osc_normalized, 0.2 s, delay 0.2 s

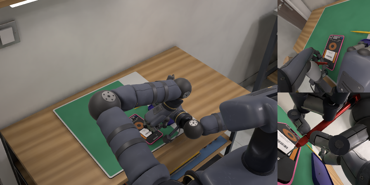R 608 -21 835, 77 -5 -64, 62 31 72, 0, tips 35 65 102, 21 42 64, 5 40 64, -10 38 59, -22 38 55. L 474 51 846, -10 -15 -98, -25 -95 17, 0, tips 18 -37 106, 19 -57 108, 7 -45 62, -10 -43 56, -22 -42 51. Base. Camera -283 470 1796, 69 -31 -66, -39 -92 2

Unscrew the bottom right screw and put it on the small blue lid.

[0.000, 0.000, 0.000, 0.000, 0.000, 0.000, 1.00, 0.000, 0.000, 0.000, 0.000, 0.000, 0.000, 0.000, 0.000, 0.000, 0.000, 0.000, 0.000, 0.000, 0.000, 0.000, 0.001, -0.001, 0.013, 0.000, 0.000, 0.000, 1.00, 0.000, 0.000, 0.000, 0.000, 0.000, 0.000, 0.000, 0.000, 0.000, 0.000, 0.000, 0.000, 0.000, 0.000, 0.000, 0.000, 0.000, 0.000]
